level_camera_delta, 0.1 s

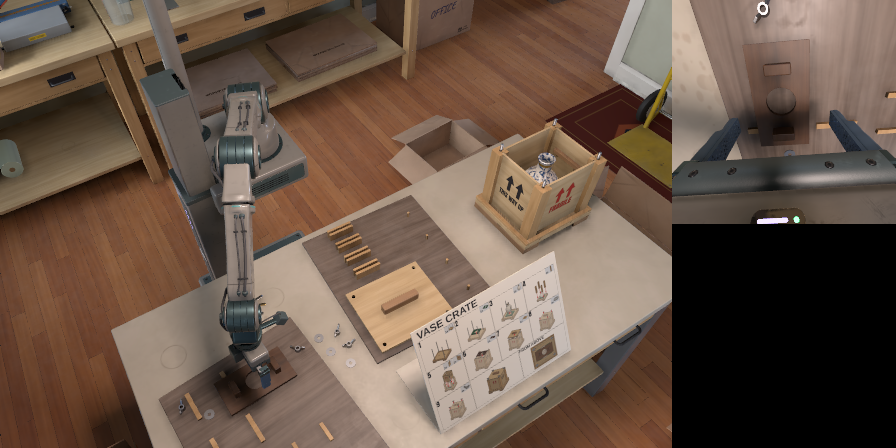R -266 1251 604, -5 100 -3, 57 1 -82, 110. Base. Camera 1361, -4 77 64, 100 5 0

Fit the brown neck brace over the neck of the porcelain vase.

R500504500500500500500 B500500500
